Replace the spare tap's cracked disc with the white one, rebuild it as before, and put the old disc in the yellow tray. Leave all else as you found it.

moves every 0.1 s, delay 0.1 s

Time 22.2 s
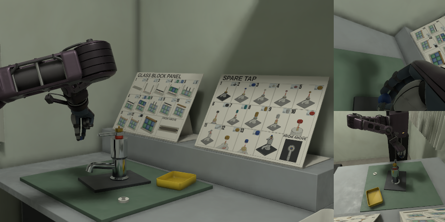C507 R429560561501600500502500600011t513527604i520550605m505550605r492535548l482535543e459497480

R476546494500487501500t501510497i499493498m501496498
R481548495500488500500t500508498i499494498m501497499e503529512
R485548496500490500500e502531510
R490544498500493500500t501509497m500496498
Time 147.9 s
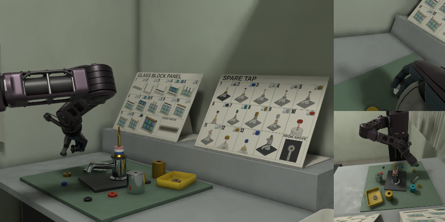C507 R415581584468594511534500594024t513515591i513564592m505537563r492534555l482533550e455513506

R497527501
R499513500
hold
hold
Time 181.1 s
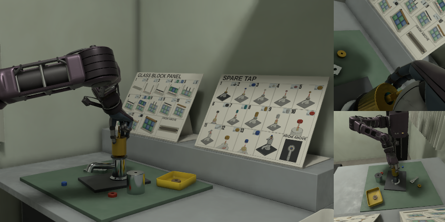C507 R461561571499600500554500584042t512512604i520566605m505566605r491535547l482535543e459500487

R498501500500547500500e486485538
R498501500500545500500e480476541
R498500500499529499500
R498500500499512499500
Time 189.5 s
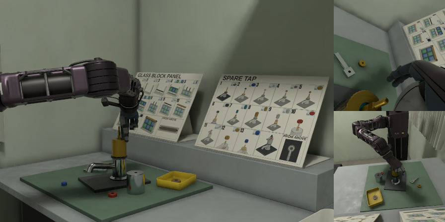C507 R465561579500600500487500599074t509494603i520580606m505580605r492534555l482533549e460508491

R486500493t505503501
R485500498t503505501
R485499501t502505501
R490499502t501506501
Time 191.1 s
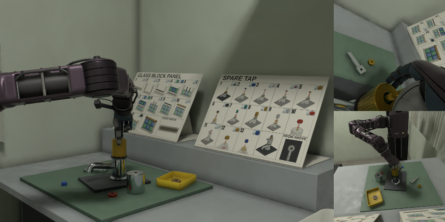C507 R462562571500600500488500599064t513500605i520577606m505574605r492534555l482533549e461507483

Rt500503500m500495500
Rt500502500i500496500m500495501r500500501
R499500500m500495500
Ri500496500m500499500
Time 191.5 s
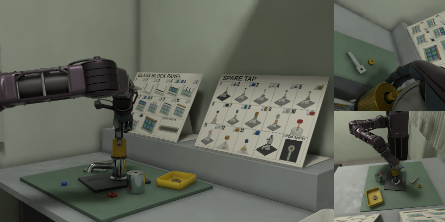C507 R461562571500600500488500599051t513507605i520571606m505568606r492534556l482533550e461508483

Rt500503500i500496500
Rt500503500i500496500m500501500
Rt500504500i500499500
hold
Rt500501500m500499500
Rt501516497i499491499m500491498r500500498l501500499
Rt502531492i499483497m500484496l501500498
Rt503538486i498478495m500480493r500500497
Rm500481494l501500498
R498499500500508500500t503539485i498477494m500479493r500500498l500500498e499491500
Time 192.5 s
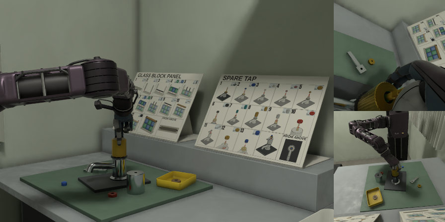C507 R462562571500600500488500599041t513514605i520567605m505567605r492534554l482533548e461508483

R498498500500519500500r500500498
R498498500500525500500t504538485r500500498l500500498
R498498500500527500500
R498499500500528500500t506539485i496478495r500500498l500501498
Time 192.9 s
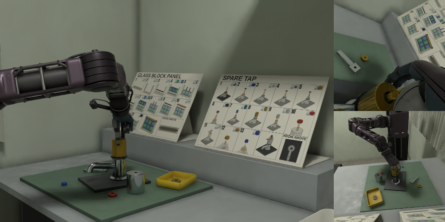C507 R461562571500600500509500600041t511514605i522566605m506567605r492534551l482533546e460503483

R498499500500528500500
R499498500500527500500t507539485r500500498e496491511
R499498500500527500500
R498498500500528499500
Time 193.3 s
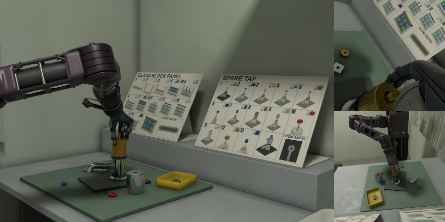C507 R461562571500600500547500588041t512514605i521566605m506567605r492534549l482534544e458498486

R498498501500528500500r500501499l500501499
R499498500500527500500
R499498500500527500500e494496519
R499499500500528499500
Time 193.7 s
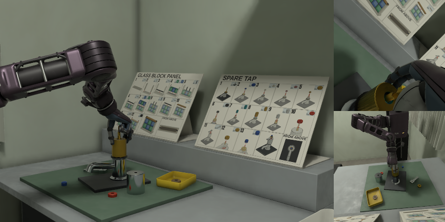C507 R461562571500600500577500564041t511514605i521566605m506566605r492534548l482535543e457497492

R499498500500528499500t509539484r500501499e490492524
R499498499500523500500e490490520
R499498499500516500500t512540484m498479493e491490515
R499498499500511500500
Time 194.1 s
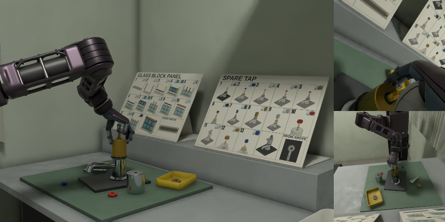C507 R461562571500600500595500532040t507514604i522565605m507567605r492535547l482535543e453494501

R499499499500496500500t517540484r499501499
hold
Rt519541484
hold
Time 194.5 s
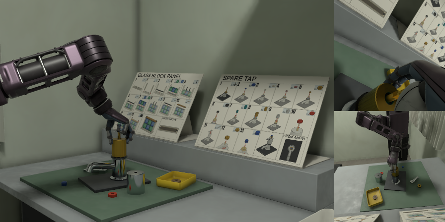C507 R461562571500600500595500532040t507513604i522565605m506566605r491536547l482535543e453493501

hold
Rt510522495i497489498m499489497
R498498499t499500500i500499500m500499500
Rt500498500i500502500m500502500
R498498500t500496500i500504500m500504500
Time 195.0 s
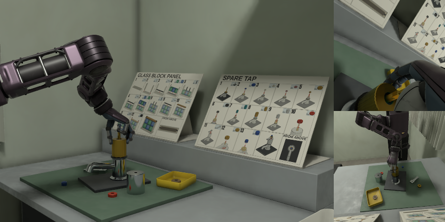C507 R461562571500600500595500533042t508512604i522566605m506567605r491536547l482535543e453493501

Rt502489499i499510500m500510500r500500501l500500501
Rt504491500i498510500m499510500r500498505l501498503
Rt504496500i498504500m499504500r500499504l501498504
R499500500t503501501i499498500m499497500r500499506l500499502
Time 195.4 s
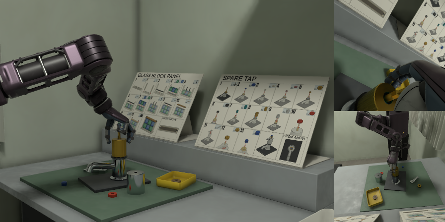C507 R461562571500600500595500531060t509503604i521575606m506576605r491535548l482534544e453493502

R499494500t502503500l501499502
R499483500r500499504l501499502
R498472500r500500502e493479496
R498466500r500500501l500500502e488471496
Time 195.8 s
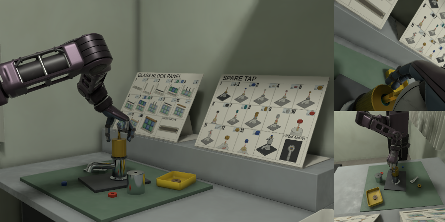C507 R461559571500600500595500531056t512505604i520573606m505573605r491534554l482532547e452492501

R501475495500499500500t500495501i500505500m500505500e493479491
R506496486499497500500
R513513475500495500500t500496500
R519520465500493500500l500500501
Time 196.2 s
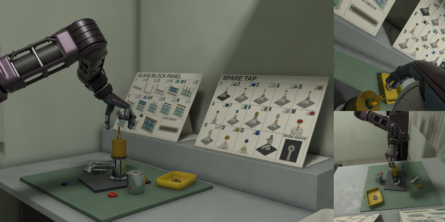C507 R462550569500600500594500533063t512502605i520577606m505577606r491534555l482532549e450484497

R521523459500492500500
R521526458500491500500e516528451
R519529462500491500500e514536452
R517533467500492500500e510539458
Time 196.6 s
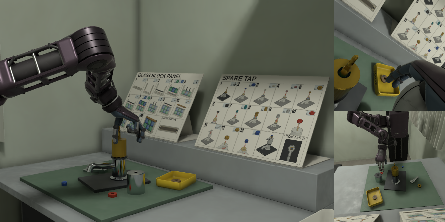C507 R471560553500600500590500544066t512500604i520578606m505578605r491534555l482532550e457492479

R512532476500494500500e506535470
R507527486
R502518494
hold
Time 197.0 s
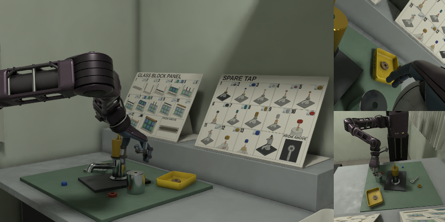C507 R477573542500600500586500551066t512500604i520578606m505578605r491534555l482532550e460506466

R499501500500500499500
hold
hold
hold
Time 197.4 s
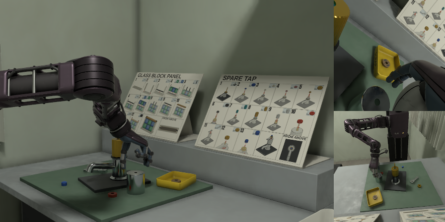C507 R478575542500600500586500551066t512500604i520578606m505578605r491534555l482532550e461507466

R499507501
R499514502
R499518501
R500516501t500505500i500497500m500495500
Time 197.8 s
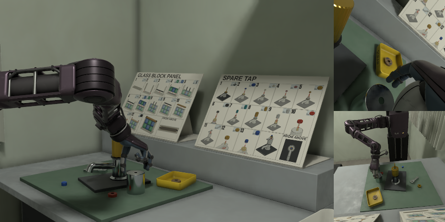C507 R478579542500600500586500551066t512500604i520578606m505578605r491534555l482532550e461509467

R499511500
Rt500505500i500496500m500495500
R498501501t500505500i500496500m500495500
R499500501t500505500m500495500
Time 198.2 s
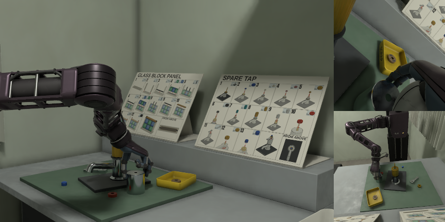C507 R478583542500600500586500551056t512505604i520574606m505573606r491534555l482532550e461511468

Ri500496500m500500499
R499499500t500499500i500496500m500501500
Ri499500500
Rt501507500i499498500m500496500l501501499
Rt501516499i499495500m500492499r500500498l501501498
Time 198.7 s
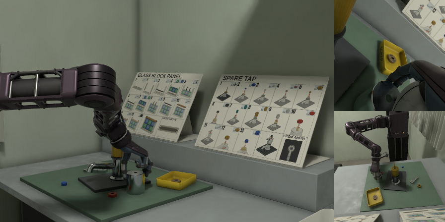C507 R478583542500600500586500551055t512505604i520572606m505573605r491534555l482532550e461511468

Rt501521498i500492499m500490498
Rt501519498i500491499r500500498l501500498
Ri499490499m500489498r500500498l500500498
Rr500500498
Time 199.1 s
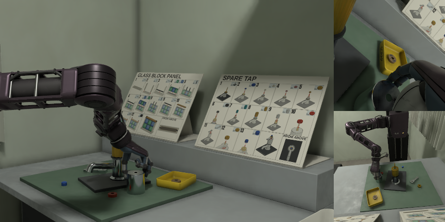C507 R478583542500600500586500551051t512508605i520571605m505571605r491534553l483533548e461511468

Rr500500498l500500498
R499498500500499500500
R499495500t501519497r500500498l500501498
R498485501
R498474502
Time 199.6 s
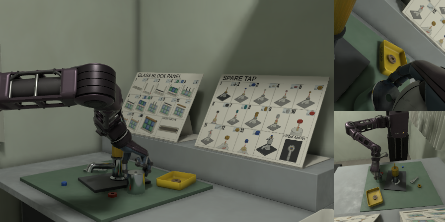C507 R478582542500600500585500552051t513508605i520571605m505571605r492534551l482533545e461511468

R497463504t500519498i500491500r500501498l500501498e497480496
R496454506e496476497
R493450510e495474502
R491450514e495476506
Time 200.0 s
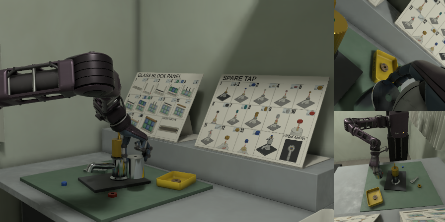C507 R477568544500600500585500552051t512508604i520571605m505571605r492535548l482535543e460504466

R489451518r500501499e494475512
R488452521e494476515
R485455525e493475521
R483459528e489471526
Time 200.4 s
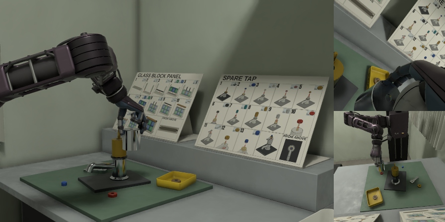C507 R473548551500600500585500552051t512508605i520571606m505571605r492536547l482535543e458493471

R481463532e485469531
R480469534e483471533
R481481532e484477532
R484493527e488487527
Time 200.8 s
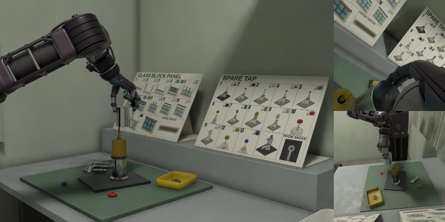C507 R466532563500600500585500552051t512508605i520571606m505571605r492536547l482535543e452481483

R490504517e495497518
R495511508e500503509
R498509502
hold
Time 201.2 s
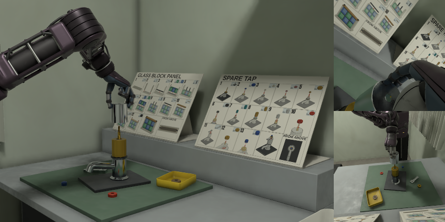C507 R462533571500600500585500552051t512508605i520571606m505571605r492536547l482535543e449478492

Rt502519497
hold
hold
R498502500
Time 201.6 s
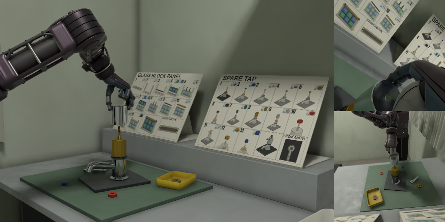C507 R461534571500600500585500552051t512508604i520571606m505571605r492536547l482535543e449479492

R497504500
R497509500
R498513500
R499517500
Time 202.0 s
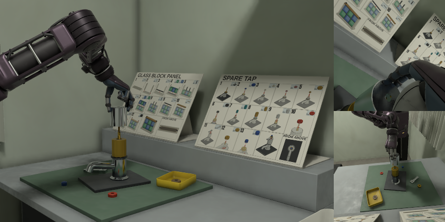C507 R461536571500600500585500552051t513508604i520571606m505571605r492536547l482535543e449479492

R499518500
R498519500
R498518500500500500500
R498519500
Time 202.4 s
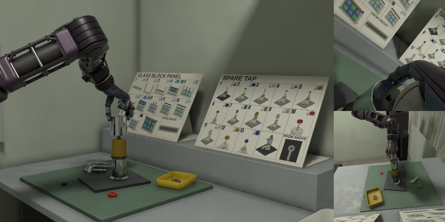C507 R461544571500600500585500552051t513508604i520571606m505571605r492536547l482535543e451483493

R499519500e502506504
R499519500
R498518500
R498518500
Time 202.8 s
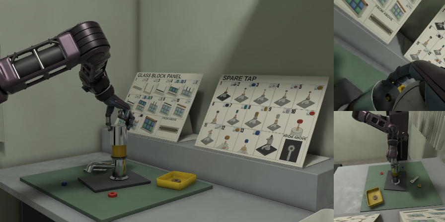C507 R461552571500600500585500552051t513508604i520571606m505571605r492536547l482535543e452486495

R499517500
R499515500
R498511500t501514499i499493500m500493499
R498506500t500505500i500498500m500497500
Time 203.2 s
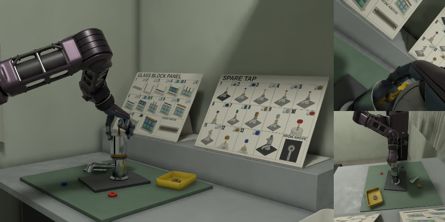C507 R461559571500600500585500552051t513508604i520571606m505571605r492536547l482535543e453490497

Rt500499500i500501500m500501500
R499501500t500497500i500503500m500503500
Rt500495500i500505500m500505500
Rt500493500i500507500m500506500r500500501l500499503
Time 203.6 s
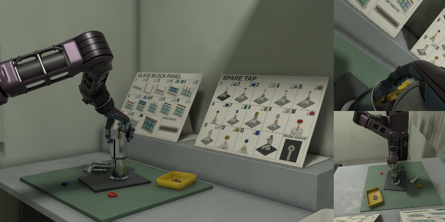C507 R461561571500600500585500552055t512506604i520573606m505573605r492536547l482535543e454491497

Rt500496500i500503500m500504500r500498505
R499497500m500501500r500499504l501498505
R498489500l500500503
R498480500r500500502l500500502
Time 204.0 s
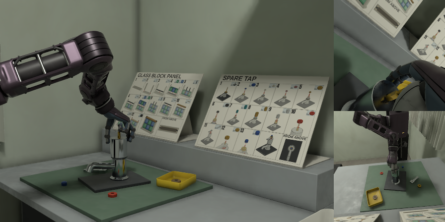C507 R461561571500600500585500552065t512501604i520578606m505578605r492534551l482534546e454491497

R498471501l500500501e494484495
R499468499t500506500i499496500m500494500r500499504l501499502e493481493
R499475492t500513500i499490500m500488500
R499487482500499500500i500490500m500488500
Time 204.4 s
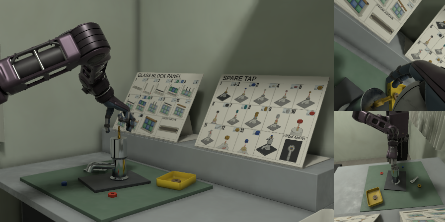C507 R461551571500600500585500552062t512502604i520576606m505576605r492534553l482533549e452485495

R499501470500497500500t500504500i500491500m500495500l500500501
R499512460500496500500t500503500i500496500m500497500
R498521456500495500500i500499500
R497527457499495500500t501508499i500497499m500494499r500500498l500500499e512525457
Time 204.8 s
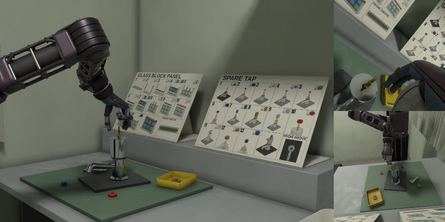C507 R461550560500600500584500555042t512512604i520565606m505566606r492534556l482533550e454485482

R497533460499495500500t500502500m500498500r500500499l501500500
R498537463500496500500i500499500m500501500r500501500e508535461
R499541468500496501500m500502500r500500501e505538466
R499544473499495500500e504543469
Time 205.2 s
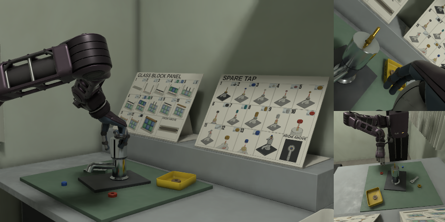C507 R461563542500600500579500561035t513516604i520563605m505563605r492534555l482533550e458497465

R499545480499495500500
R499544486500497500500
R498537492500498500500e500528493
R499525496e500520496
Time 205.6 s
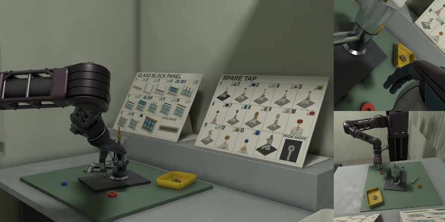C507 R461582533500600500576500566037t512515604i520564606m505564605r492534556l483533550e459512457

R499513499
hold
R499500501
hold
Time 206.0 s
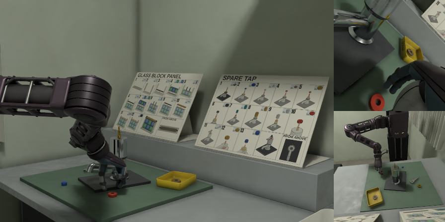C507 R461589532500600500575500566037t512515604i520564606m505564605r492534556l483533550e460518456

hold
hold
R499505500
R499510500
R499512501
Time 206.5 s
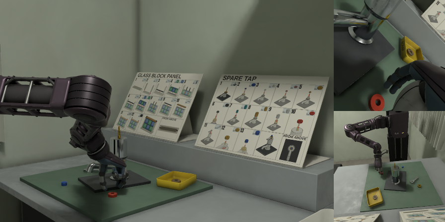C507 R461590532500600500575500566037t512515604i520564606m505564605r492534556l483533550e460518456

R500511501t500505500i500494500m500495500
R499508500
R499503500t500505500i500494500m500495500
Rt500504500i500494500m500495500
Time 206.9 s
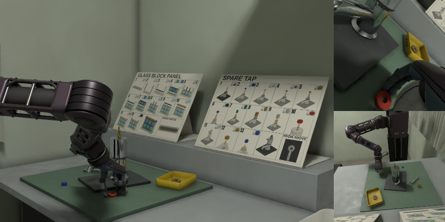C507 R461594532500600500575500566030t513518605i520559606m505560605r492534556l483533550e460520458

Rt500504500i500494500m500495500
Rt500502500m500495500
Ri500497499m500499500
Rt501507498i499495498m500498499r500500499l500500499
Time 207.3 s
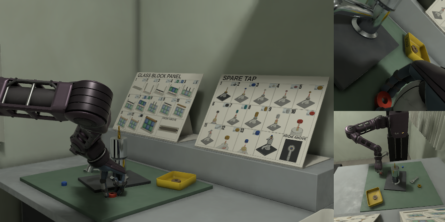C507 R461594532500600500575500566024t512520605i520556606m505555605r492534556l483533550e460520458

R499499500t501513497i499494498m500497498r500500497l500500498
R499496501t501516496i499493498m500495498
R499486501t501514496i499492498l500500498
R499475502m500494498r500500498l501500498
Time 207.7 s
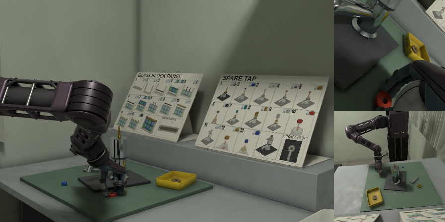C507 R461594532500600500575501566022t512522604i520555605m505555605r492534553l482533548e460520458

R500463506r500500498
R500455510r500500498l501500498e499476500
R499451515e499473507
R499452520r500500498l500500498e500474512
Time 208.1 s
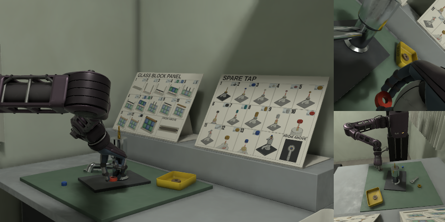C507 R461580534500600500575500566021t512522604i521555606m505555605r492533551l483533546e459514456

R499454525e500474519
R499456529
R499459533r500501498l500501499
R500461537
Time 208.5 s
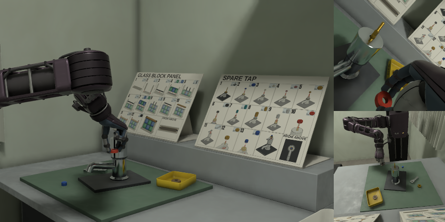C507 R461561544500600500575501566021t512522604i521555606m505555605r492533549l483533545e459502464

R500466540
R499471541
R499478540t502514497r499501499l500501499
R499486536
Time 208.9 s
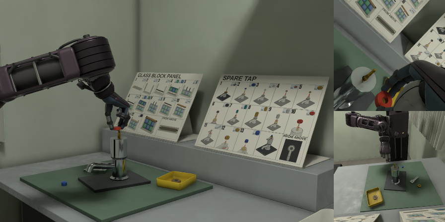C507 R461546560499600499575501566021t512522604i521555606m505555605r492534548l482534544e458494478

R499498524e496496522
R499506512
R499506504
hold
